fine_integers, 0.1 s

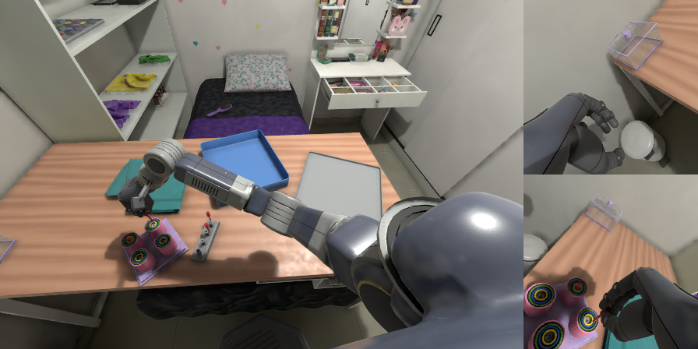R 531 133 151, -1 7 -100, 50 86 6, 0, tips 15 40 123, 25 56 126, 6 48 124, -10 42 56, -22 42 51. L 342 496 166, 0 0 -100, -61 -80 0, 29, tips 14 -25 124, 24 -69 125, 6 -69 125, -10 -40 66, -21 -39 60. Base. Head -26 49. Camera 104 -32 665, 59 -29 -75, -44 -90 0
53132,13294,15093,-8080,-30027,-1022,0,1459,3956,12318,2506,5557,12632,577,4844,12367,-992,4222,5634,-2201,4200,5108,34249,49554,16578,29746,-10036,10,2919,1442,-2465,12393,2356,-6898,12511,600,-6869,12538,-965,-4027,6607,-2094,-3875,5967,0,0,0,-4582,8486

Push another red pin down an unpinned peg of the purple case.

53526,13745,13913,-8079,-30045,-1269,0,1666,4668,12099,2207,4561,12234,623,4933,12475,-1078,4294,5559,-2170,4202,5101,34250,49522,16589,29747,-10038,9,2912,1443,-2479,12392,2359,-6902,12509,603,-6879,12543,-971,-4032,6581,-2069,-3865,5964,-1,6,-1,-4576,8486
